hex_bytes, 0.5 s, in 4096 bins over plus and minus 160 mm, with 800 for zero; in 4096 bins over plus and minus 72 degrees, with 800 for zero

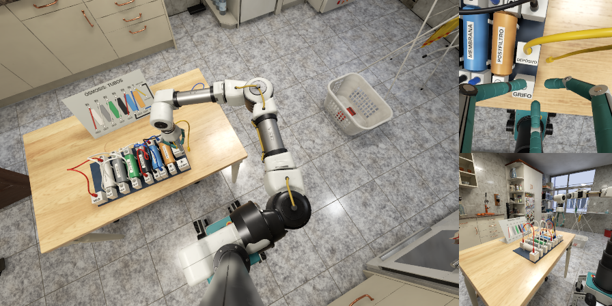R -249 951 399, 0 100 1, 100 0 4, 32, tips 0 -22 200, 19 11 200, -20 12 199. Base. Camera 1121, 0 93 36, 100 0 0

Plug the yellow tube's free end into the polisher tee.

7B297F8268057F8C71D618007F78007FF7FF8007FC802802800800800
